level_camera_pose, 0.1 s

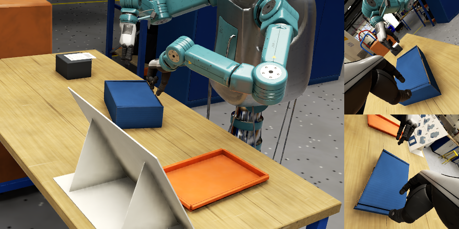R -104 601 1832, 2 99 17, -10 17 -98, 28, tips 15 17 124, 15 77 125, 6 43 74. L 3 612 1601, -10 99 14, 55 17 -82, 11, tips 15 -30 124, 15 -68 125, 6 -43 74. Base. Camera 765, 4 40 92, 100 -9 0
R474650708502599517490517402028t500500500i500500500m500500500 L501653650490599514555517418011t500500500i500500500m500500500 B500500500

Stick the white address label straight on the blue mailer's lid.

Ri500499500 L501653650490599514555517418000t502478492i503524492m500500497 B504483520
